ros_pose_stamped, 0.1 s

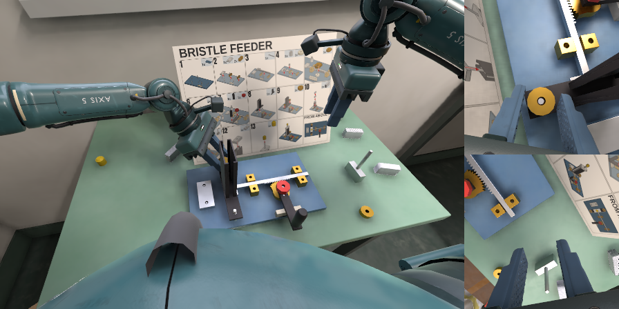R 400 -300 981, 0 0 -100, 94 -34 0, 32. L 423 -58 859, -24 -52 -82, -90 43 0, 35. Base. Head -12 50. Camera 105 -16 1261, 63 -13 -77, -21 -98 0
right_pose: {position: {x: 0.4000, y: -0.3003, z: 0.9813}, orientation: {x: -0.820, y: -0.573, z: 0.001, w: 0.000}}
right_gripper: {position: 0.0323}
left_pose: {position: {x: 0.4233, y: -0.0579, z: 0.8589}, orientation: {x: 0.510, y: -0.806, z: 0.162, w: 0.253}}
left_gripper: {position: 0.0351}
base: {forward: 0.0000, left: 0.0000, turn_left: 0.000}
head: {pan: -0.210, tilt: 0.871}

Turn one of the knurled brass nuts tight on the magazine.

right_pose: {position: {x: 0.4000, y: -0.3005, z: 0.9815}, orientation: {x: -0.820, y: -0.573, z: 0.001, w: 0.001}}
left_pose: {position: {x: 0.4225, y: -0.0580, z: 0.8588}, orientation: {x: 0.633, y: -0.713, z: 0.201, w: 0.223}}
base: {forward: 0.0000, left: -0.0001, turn_left: 0.000}
